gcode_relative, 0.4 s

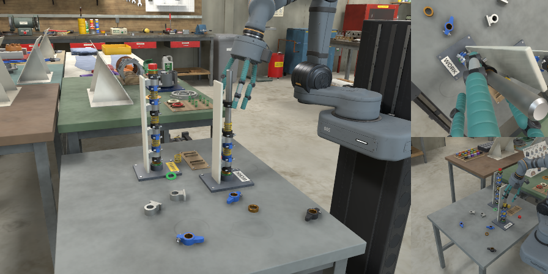R 438 -163 266, 31 1 -95, 95 4 31, 76. Base. Camera 1031 709 529, -47 -82 -34, -87 49 1

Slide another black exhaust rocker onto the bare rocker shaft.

G91 G1 X-0.7 Y0.5 Z-47.0 A0.2 B-0.2 C0.0 S71.8
